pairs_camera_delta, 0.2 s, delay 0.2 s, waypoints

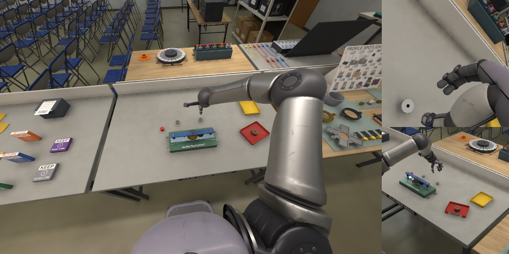R 57 -98 712, 0 58 82, 8 -81 57, 37, tips 13 15 105, 20 64 105, 6 65 105, -8 34 55. Base. Head -8 55. Camera 1450, 0 -57 -82

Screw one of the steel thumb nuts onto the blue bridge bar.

position x=+5 y=+23 z=+60 rotation rx=+0.4 ry=+2.5 rz=+3.7 grip=+1 thumb thumb_x=+0 thumb_y=+0 thumb_z=+0 middle middle_x=+0 middle_y=+0 middle_z=+0 ring ring_x=+0 ring_y=+0 ring_z=+0 | base forward=+0 left=+0 turn_left=+0.0 | head pan=+1.0 tilt=-1.0
